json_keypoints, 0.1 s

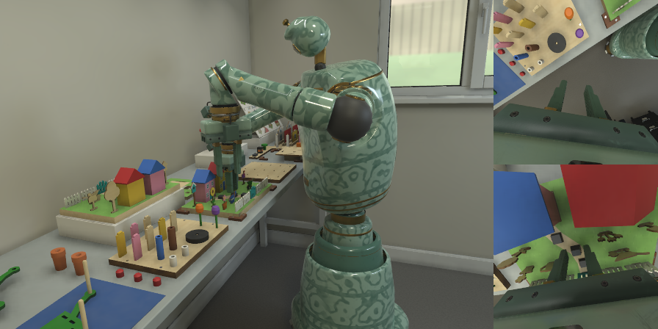R 426 49 35, 1 0 -100, -49 -87 0, 30. L 453 381 187, 0 0 -100, -97 -26 0, 34. Base. Camera 499 1231 420, -10 -96 -25, -99 12 -5
{"right": {"points": [424.5, 49.7, 154.5, 438.2, 71.2, 34.6, 413.7, 27.8, 34.4]}, "left": {"points": [453.0, 380.0, 307.2, 427.2, 373.6, 187.2, 479.2, 387.5, 187.3]}, "base": [0.0, 0.0, 0.000]}

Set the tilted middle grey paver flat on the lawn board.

{"right": {"points": [424.7, 50.3, 154.5, 431.1, 58.8, 34.5, 421.2, 41.4, 34.5]}, "left": {"points": [452.9, 379.6, 307.3, 427.1, 373.3, 187.2, 479.1, 387.2, 187.4]}}
